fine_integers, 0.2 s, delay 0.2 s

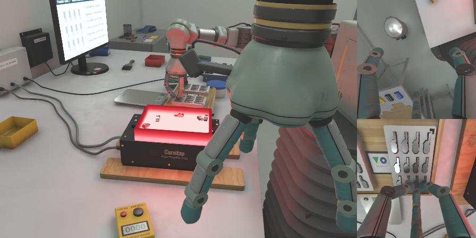R 525 -402 111, 0 2 -100, 62 79 2, 10, tips 0 -14 147, 11 7 146, -11 6 146. L 399 389 326, 0 0 -100, 0 -100 0, 142, tips 0 82 147, 71 -41 147, -71 -41 147. Base. Camera 477 626 517, 4 -89 -45, -100 -5 2
52506,-40201,11130,-10225,-29684,-295,1024,0,-1385,14660,1111,656,14606,-1097,619,14605,39856,38927,32647,31415,12,-29,14210,0,8200,14657,7109,-4105,14653,-7109,-4103,14653,0,0,0

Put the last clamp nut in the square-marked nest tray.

52534,-40241,11991,-10228,-29682,-296,1709,0,-1717,14639,1442,817,14690,-1431,877,14689,39850,38928,32647,31418,11,-32,14210,0,8202,14656,7109,-4105,14653,-7110,-4104,14653,6,5,-2
